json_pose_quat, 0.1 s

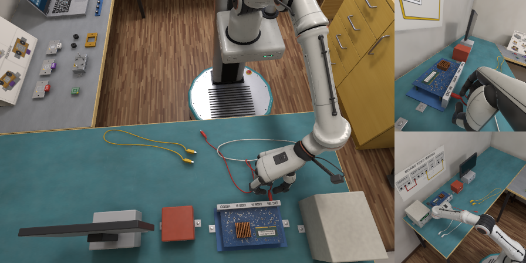R 826 -29 35, 34 0 -94, -2 -100 0, 7, tips 24 46 154, 25 87 156, 9 63 99, -14 57 88, -31 56 80. Base. Camera 961 -253 841, -44 -1 -90, 7 100 -4
{"arm": {"position": [0.826, -0.029, 0.035], "rotation": [0.000, -0.985, 0.008, -0.174], "gripper": 0.007, "thumb": [0.024, 0.046, 0.154], "index": [0.025, 0.087, 0.156], "middle": [0.009, 0.063, 0.099], "ring": [-0.014, 0.057, 0.088], "little": [-0.031, 0.056, 0.080]}, "base": [0.000, 0.000, 0.000]}

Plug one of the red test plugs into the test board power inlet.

{"arm": {"position": [0.823, -0.028, 0.034], "rotation": [0.000, -0.985, 0.007, -0.174], "gripper": 0.006, "middle": [0.009, 0.062, 0.104], "ring": [-0.014, 0.057, 0.091], "little": [-0.030, 0.056, 0.083]}}
